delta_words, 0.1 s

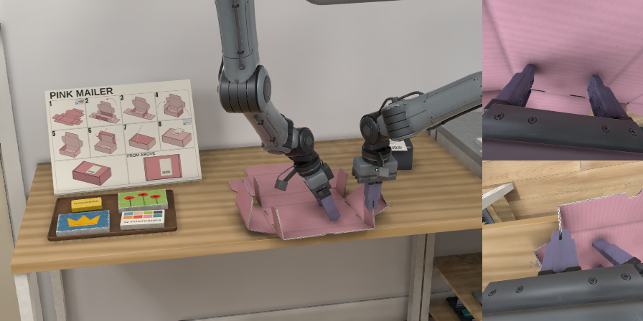R 299 769 1624, -3 99 12, -98 0 -21, 2. L 207 825 1720, 40 91 8, -20 0 98, 80. Base. Camera 1585, -1 37 93, 100 2 0

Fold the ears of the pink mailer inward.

R left 3 up 5 away 13 tipnear 7 tipright 2 open 2 L down 8 tipaway 0 open 1 B500500500
